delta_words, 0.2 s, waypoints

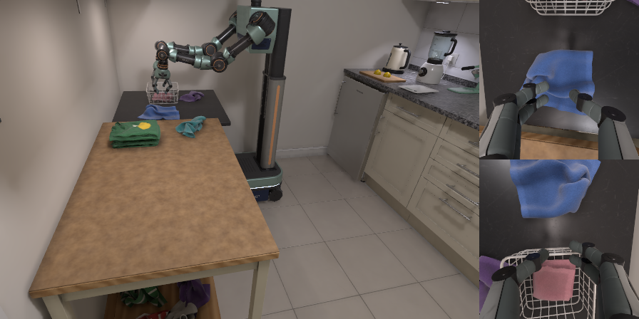R -501 525 1857, -6 98 -19, -96 -11 -25, 31, tips 0 -24 145, 12 23 147, -12 23 146. L -451 524 1703, -15 98 14, 96 11 24, 31, tips 0 24 146, 12 -23 146, -12 -24 147. Base. Camera 632, 3 50 87, 100 -5 0

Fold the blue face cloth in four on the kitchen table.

R down 1 tipaway 0 open 1t500500500i500500500m500501500 L right 0 open 1t500500499i500500500m500500499 B498502500
